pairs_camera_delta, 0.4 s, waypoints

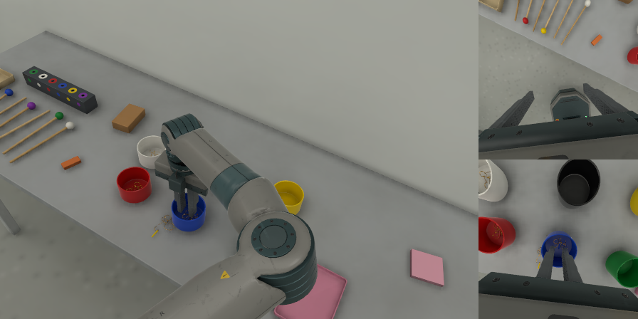R -131 123 931, -7 67 74, 91 35 -23, 20. L -659 -39 775, -7 67 74, 100 0 10, 128. Camera 1630, 7 -67 -74

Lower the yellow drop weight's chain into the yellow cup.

R: position x=-61 y=+1 z=-57 rotation rx=-0.4 ry=+3.7 rz=+3.9 | L: position x=+0 y=+0 z=+0 rotation rx=+0.1 ry=+0.0 rz=+0.0
